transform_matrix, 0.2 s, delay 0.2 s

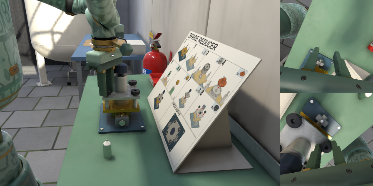R 405 -32 976, 0 -1 -100, -57 -82 0, 25. L 413 199 1020, 0 0 -100, 95 31 0, 35. Base. Camera 420 -661 1225, 12 92 -38, 99 -13 2
right matrix: 0.823 -0.569 0.001 0.405 -0.569 -0.823 -0.007 -0.032 0.005 0.005 -1.000 0.976; gripper: 0.025
left matrix: -0.310 0.951 0.004 0.413 0.951 0.310 0.001 0.199 0.000 0.004 -1.000 1.020; gripper: 0.035
base: 0.000 0.000 0.000

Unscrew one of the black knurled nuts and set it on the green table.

right matrix: 0.984 0.181 0.002 0.408 0.181 -0.984 -0.004 -0.031 0.002 0.004 -1.000 0.977; gripper: 0.035
left matrix: -0.310 0.951 0.003 0.414 0.951 0.310 0.001 0.200 0.000 0.003 -1.000 1.019
